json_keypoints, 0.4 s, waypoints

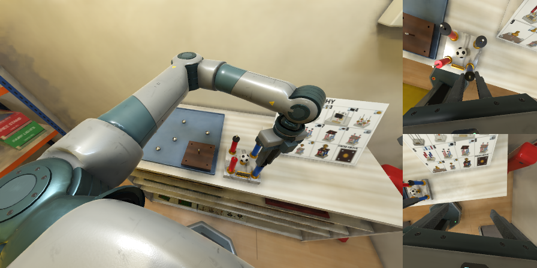R 527 -373 355, 0 0 -100, 0 -100 0, 128. L 459 -54 158, 0 0 -100, 67 -75 0, 30. Head 28 49. Camera 125 34 606, 58 31 -75, 47 -88 0
{"right": {"points": [527.2, -372.8, 475.0, 527.0, -298.7, 355.1, 527.0, -446.7, 355.0]}, "left": {"points": [459.2, -54.1, 277.6, 475.8, -72.7, 157.5, 442.3, -35.2, 157.6]}, "head": [0.485, 0.850]}

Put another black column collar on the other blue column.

{"right": {"points": [527.4, -372.5, 475.0, 527.1, -298.6, 355.0, 527.1, -446.6, 355.0]}, "left": {"points": [459.8, -53.9, 264.3, 466.4, -61.2, 144.3, 453.0, -46.3, 144.3]}}
